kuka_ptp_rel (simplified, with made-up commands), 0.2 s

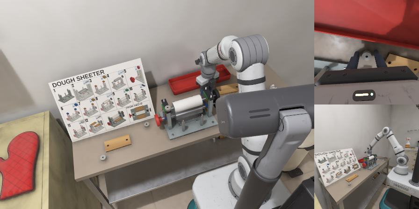R joints 4 26 109 0 45 -20, 561 -37 772, 1 0 -100, 27 -96 0, 42. Torso joints 319. Base. Camera -227 367 1697, 65 -11 -75, -28 -95 -10

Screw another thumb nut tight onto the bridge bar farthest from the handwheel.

PTP_REL {A1 0.00, A2 0.04, A3 -0.14, A4 0.03, A5 0.08, A6 -0.01}
GRIP(2.1)
